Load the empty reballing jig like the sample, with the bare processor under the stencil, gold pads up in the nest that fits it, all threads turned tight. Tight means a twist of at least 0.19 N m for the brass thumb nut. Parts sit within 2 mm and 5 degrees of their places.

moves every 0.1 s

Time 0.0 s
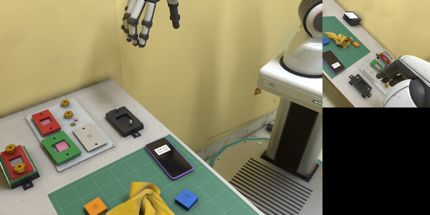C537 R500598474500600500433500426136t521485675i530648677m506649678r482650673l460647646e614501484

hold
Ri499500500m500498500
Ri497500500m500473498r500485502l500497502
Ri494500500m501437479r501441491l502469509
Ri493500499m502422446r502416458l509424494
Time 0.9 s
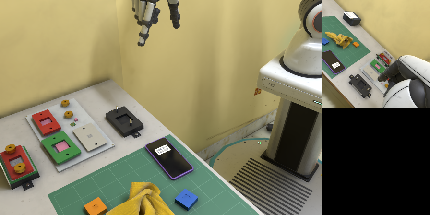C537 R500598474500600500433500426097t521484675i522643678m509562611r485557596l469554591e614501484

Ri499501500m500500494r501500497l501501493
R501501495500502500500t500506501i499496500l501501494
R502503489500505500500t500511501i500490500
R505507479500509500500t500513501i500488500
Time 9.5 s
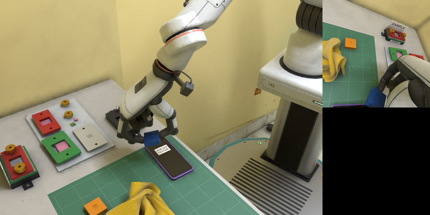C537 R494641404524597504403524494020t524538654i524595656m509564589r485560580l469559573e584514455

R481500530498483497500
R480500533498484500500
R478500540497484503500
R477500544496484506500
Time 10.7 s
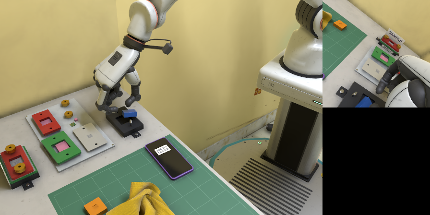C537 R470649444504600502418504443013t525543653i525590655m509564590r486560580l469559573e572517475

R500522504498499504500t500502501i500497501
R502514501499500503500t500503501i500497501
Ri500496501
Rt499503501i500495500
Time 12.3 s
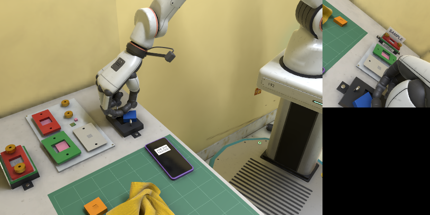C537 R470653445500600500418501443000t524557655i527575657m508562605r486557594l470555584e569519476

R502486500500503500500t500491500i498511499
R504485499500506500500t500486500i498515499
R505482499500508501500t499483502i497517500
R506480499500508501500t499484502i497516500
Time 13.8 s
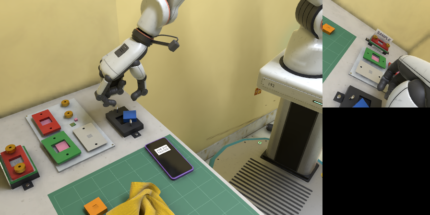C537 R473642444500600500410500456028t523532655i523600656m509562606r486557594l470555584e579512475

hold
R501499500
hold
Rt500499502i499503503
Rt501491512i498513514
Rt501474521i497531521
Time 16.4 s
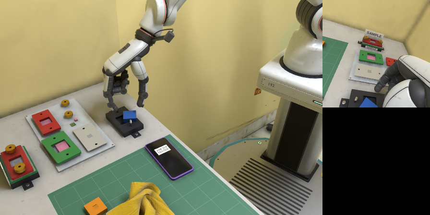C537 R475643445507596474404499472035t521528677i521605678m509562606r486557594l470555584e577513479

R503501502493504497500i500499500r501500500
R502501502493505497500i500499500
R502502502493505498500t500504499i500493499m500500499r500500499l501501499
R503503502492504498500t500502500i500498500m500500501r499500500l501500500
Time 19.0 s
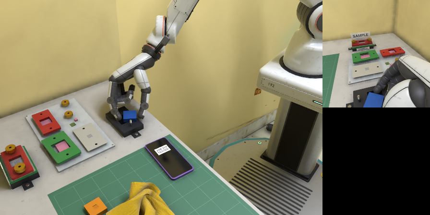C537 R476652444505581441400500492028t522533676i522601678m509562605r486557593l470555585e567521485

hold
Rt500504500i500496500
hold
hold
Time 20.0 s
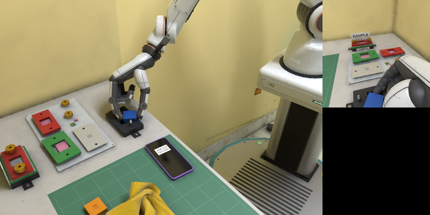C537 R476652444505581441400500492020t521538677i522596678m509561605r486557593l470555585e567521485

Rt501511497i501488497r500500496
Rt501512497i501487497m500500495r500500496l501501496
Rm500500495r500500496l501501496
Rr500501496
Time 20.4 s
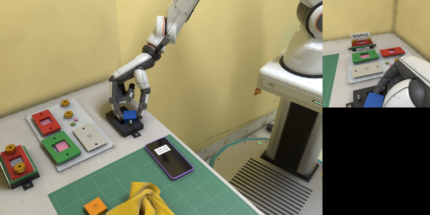C537 R476652444505581441400500492018t522538676i522594678m509561598r486557588l470556579e567521485

Rm500500496r500501496l500501497
Rm500500496r500501496l500501497
R501493500502499500500
R500484499505498499500m500501496r500501496l500501497
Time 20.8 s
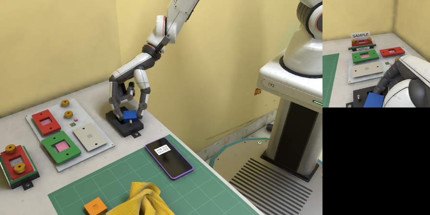C537 R476652445505581442400501492018t522538676i521594678m509561593r486558583l470558575e568520485

R498478499508498498500
R498481501510498497500
R497486502512499497500m500502498r499502498l500501498
R496490503513499497500
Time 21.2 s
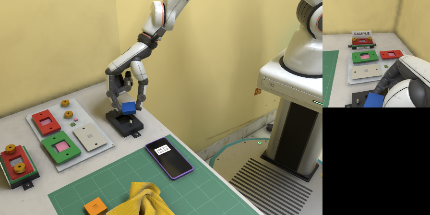C537 R476645445510588454401506490019t522538676i521594678m509563590r486559581l469559573e574515482

R496492502513499496500
R496493502513499497500
R496494502512499497500
R496494502512499497500
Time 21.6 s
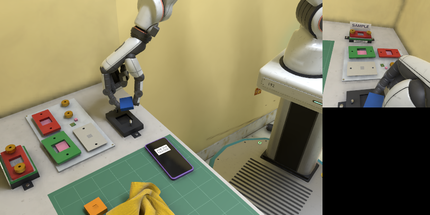C537 R474642447515594471401513491020t522538676i521594678m509564589r486560579l469559572e576514479

R496495503513500497500
R496496504513500498500
R495497505514500498500
R495498506515500499500
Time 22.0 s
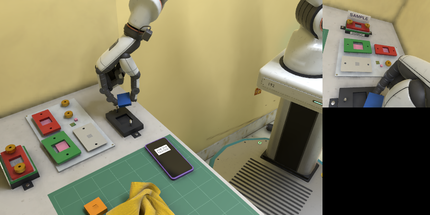C537 R472641450519598489402519494020t522538676i521594678m509564589r486560579l469559572e576514475

R494498507516501500500
R494499508517501500500
R493500509519501500500
R492501510520501501500
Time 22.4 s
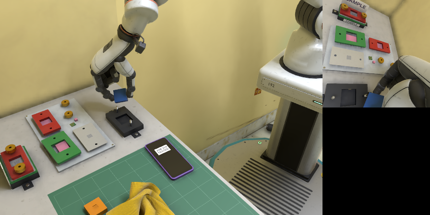C537 R468641455520597513402520500020t522538676i521594678m509564589r486560579l469559572e573516471

R492502510520501501500
R493503510520501501500
R493506511521500503500
R494509511521499504500
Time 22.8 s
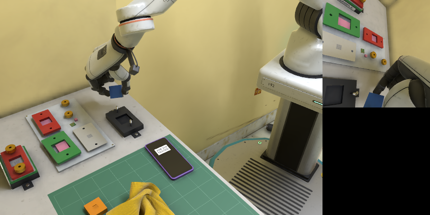C537 R464642461518590539402516507020t522538676i521594678m509564589r486560579l469559572e569521464

R495511510520498505500t500512498r500501500
R495512509519497505500
R496513510520497505500
R496514509519497505500
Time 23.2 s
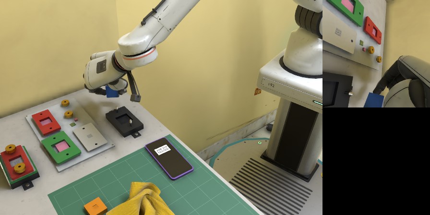C537 R461646466511577563401507508020t521538676i521594678m509564589r486561580l469559572e563528458

R498515507518497504500
R500515505516497503500
R502514503512497503500
R502509501508498502500
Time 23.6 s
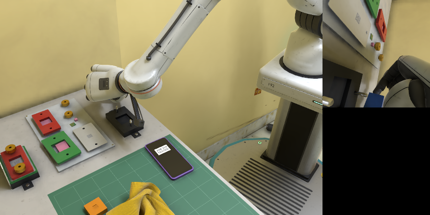C537 R459651469504562579400501505020t521538676i521594678m509564589r486561580l469559572e558537452

R502504500
hold
hold
R501502501
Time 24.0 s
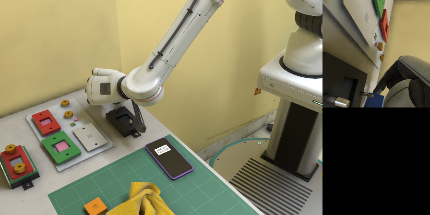C537 R459652469503559581400500504020t521538676i521594678m509564589r486561580l469559572e557539450

R501505501
R501505501
R501503500
R501502500
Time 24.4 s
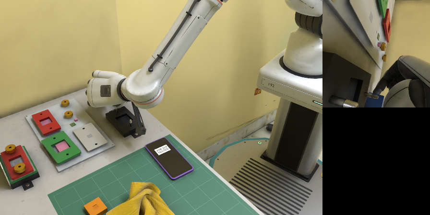C537 R459655469503559581400500504020t521538676i521594678m509564589r486561580l469559572e557540450

hold
hold
hold
R501501500
R501502500
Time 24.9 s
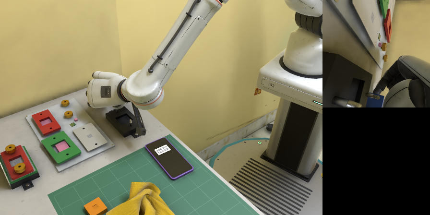C537 R459655469503559581400500504020t521538676i521594678m509564589r486561580l469559572e556540450

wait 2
R501500501
Rt501509498i502491498
Rt500503499i500497499
Rt500499500i500501500
Rt500499500i500501500
Rt500498500i500502500
Rt500498500i500502500
Rt501494500i500506500m500499502r500499502l500499502
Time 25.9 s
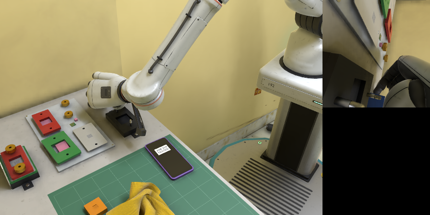C537 R459656469503559581400500504024t520535676i521597678m509564589r486561580l469559572e556540450

Rt501493500i500507500m500499508r500496505
Rm500497511r500497509l501497507
Rm500498511r500500506l501498505
Rm500500508r500500504l501498508
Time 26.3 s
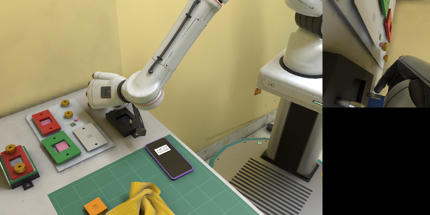C537 R459656469503559581400500504032t521529676i521604678m509561600r486558587l469556578e556540450

R501498501497500499500m500500503r500500503
R501496502493501498500t501500500m499501503l501499505
R500495503489503498500r500500503
R500495503486504497500r500500503
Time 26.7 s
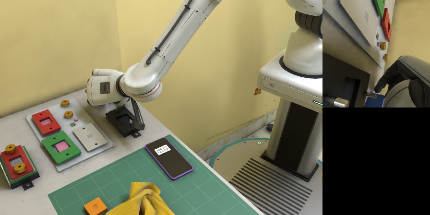C537 R459655469506566575400503506033t521529676i521604678m509562605r486557591l470555584e557537453

R499494503483503496500m500500501r500500503
R499493505482503496500
R500494505482503497500
R500495504482503497500
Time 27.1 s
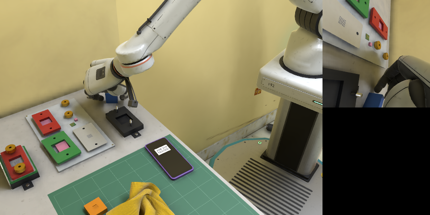C537 R459654470513582556401510509033t521529676i521605678m509561605r486557593l470555584e560531461

R500495505482503497500
R500495505481503497500
R501496505481502497500
R500496506481501498500
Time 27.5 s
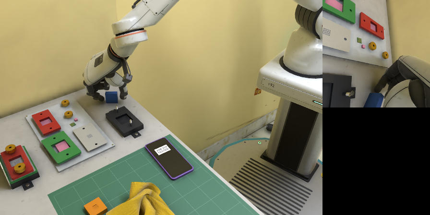C537 R459653470519593532402517508033t521529676i521605678m509561605r486557594l470555584e562526469

R501497506481501499500
R501497506481501500500
R501498506482500501500
R502499506484500501500
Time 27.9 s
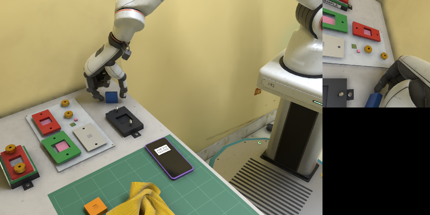C537 R459653471519598506402519504033t521529676i521605678m509561605r486557594l470555584e563524477

R502500505485501501500
R502500505485501501500
R503500505485501502500
R503501504485501503500
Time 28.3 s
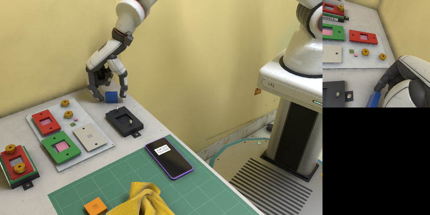C537 R459653472517598486401517501033t521529676i521605678m509561605r486557594l470555584e564523484

R503501504486501503500
R503502504485501503500
R503503504483501504500
R503504504482502505500
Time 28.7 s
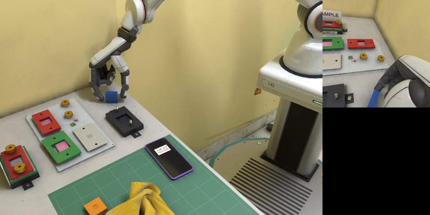C537 R459654473511593465401511499033t521529676i521605678m509561605r486557594l470555584e563525490

R504504503482503505500
R503503503482503505500
R503503503484503505500
R503503502486503504500
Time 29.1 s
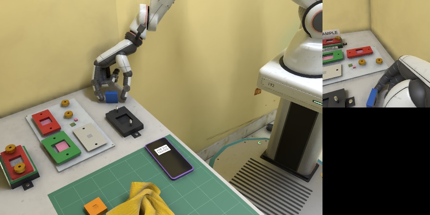C537 R460655473502582443400503501033t521529676i521605678m509561605r486557594l470555584e560529497

R503502501490502503500
R502501501493501502500
hold
hold
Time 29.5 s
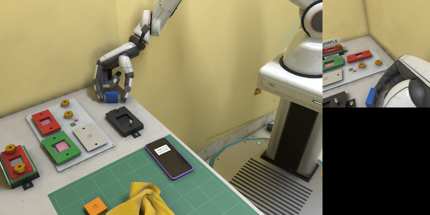C537 R460655473498575434400500503033t521529676i521605678m509561605r486557594l470555584e558532500

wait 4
R500499499
hold
hold
hold
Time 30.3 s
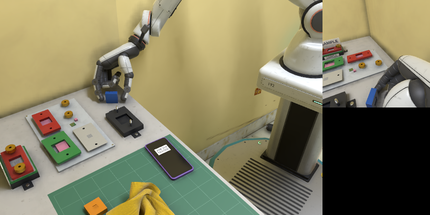C537 R460655473499575434400500502033t521529676i521605678m509561605r486557594l470555584e558532500

R501497499t500501500i500499500
R500495499t500505500i501495500m500500499r500500499l500501499
Rt500502500i500498500m500501500r500499500l500500501
R501498499t500504500i500495500l500500501
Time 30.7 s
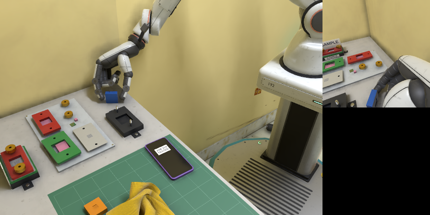C537 R459654473499576434400500502029t522532676i522602678m509562605r486557593l470555584e558531500

Rt500503500i500496500m500500501r500500501
Ri500495500m500500501
R501499500t500503500i500495500
Rt500503500i500495500
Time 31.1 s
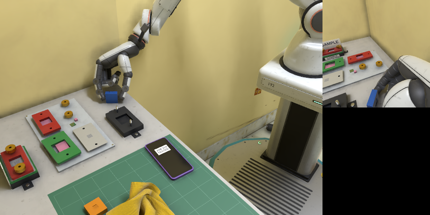C537 R459654473499575434400500502023t522535676i522597678m509562605r486557594l470555585e559531500

Rt499504500i499495500
Ri499495500
Rt500501500i500498500
Rt501506499i501493498m500500497r500500497l501501498
Rt501511498i502489497m500499495r500500496l501501496
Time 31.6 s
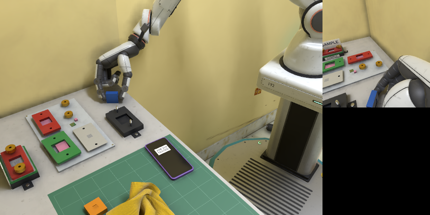C537 R459654473499575434400500503020t522536677i522594678m509562604r486557593l470556584e559531500

Rt501512497i501488497r500500496
Rt501514497i501488497m500500495r500500496l501501496
Rm500500495r500500496l501501496
Rr500500496
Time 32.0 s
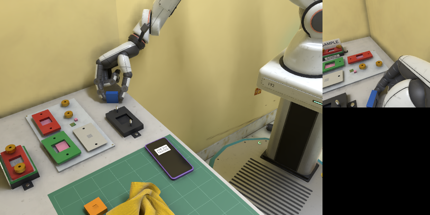C537 R459654473499575434400500503019t522537676i521593678m509561597r486557587l471557579e559531500

Rm500500496r499501496l500500497
R501498500501500500500m500500496r499501496l500500497
R501495499503499499500
R500491498507498498500m500500496r500501496l500501497
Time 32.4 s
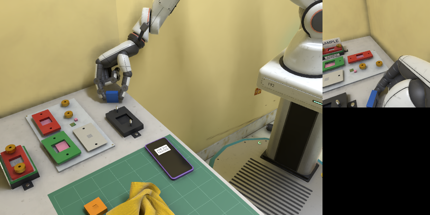C537 R460653473500577437400501502019t522537677i521593678m509561593r486558583l470557575e559530499

R499488497511497497500
R499487496515496496500m500501497r500502498l500501498
R499490496517496496500
R499493496518496497500m500502499r499502499l500501499
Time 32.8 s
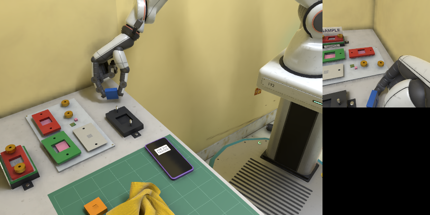C537 R459650472508589455400508498019t522537677i521593678m509562590r486559581l469559573e563525493

R500495495518495497500
R500495495518495497500
R499495495518496497500
R500496495517496497500
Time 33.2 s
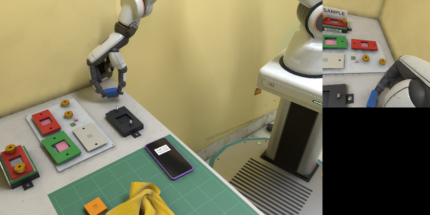C537 R459649472515597480401514494020t522537677i521593678m509563589r485560580l469559573e565522487

R500497495517495498500
R501498495518495499500
R501498494518494502500
R502498494517493504500
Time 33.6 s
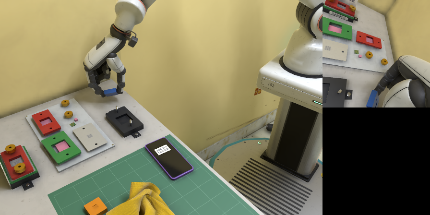C537 R459648471515599506402515490020t522537677i521593678m509563589r485560580l469559573e566521480

R503499495517493504500
R504500495517493504500
R504502495516493504500
R504502495516493504500
